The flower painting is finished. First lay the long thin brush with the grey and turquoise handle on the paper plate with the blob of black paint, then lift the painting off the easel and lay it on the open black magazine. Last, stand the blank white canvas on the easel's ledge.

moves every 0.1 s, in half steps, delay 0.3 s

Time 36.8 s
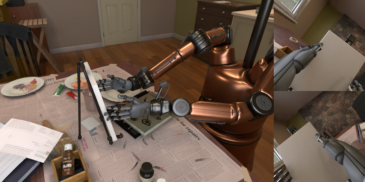C532 R475598412482492402403485519031t558574573i527613588m505622593r482614589e569567465 L482598392416498555554506584031t557426572i528387588m504378593r482385589e610608396

R499494510 L507496492r501506504
R501494518r501496503 L513496489m501505504r501505503
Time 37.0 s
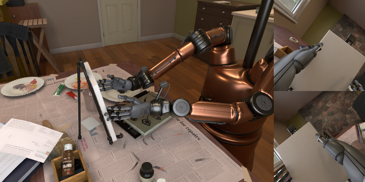C532 R475598412482492402403485519031t558574573i527613588m505621594r482614589e569567465 L483598392416497555555506584030t557426572i528387588m504379593r481386590e611608395

R506494525m501496503 L523494490m501502502r501503501
R514492531m500499500r500501499 L533494492m501500500r501500499
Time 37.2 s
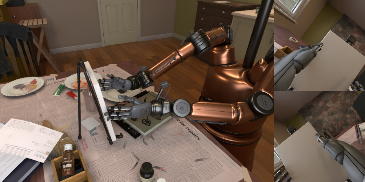C532 R474598413483491402403485518030t558574573i527613588m505619595r482612591e569568465 L483598391417497555555506583029t557426572i528387588m505381595r482388592e611607395

R529488538m500504497r499505496 L546492495m500495497r500495496
R543486541m499507495r499506495 L558488502m499494495r499494496
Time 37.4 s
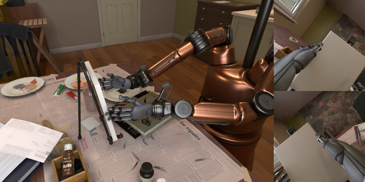C532 R474597415484491402403485517028t558574573i527613588m505616598r483609594e568567466 L484597390417497556556506583028t557426572i528387588m505384598r482391594e612606393

R553480544m499506495e531458488 L570482509m499495496r499495496
R559476544m499504497e537458487 L575478514
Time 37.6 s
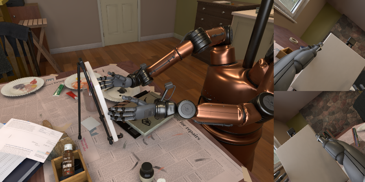C532 R475597418485491402403484516027t558574573i527613588m506614599r483609594e569565466 L487597389418497557557506582028t557426572i528387588m506385598r483393594e616606391

R555476542e535460491 L569476513
R548478536m500501499e526464496 L557478512
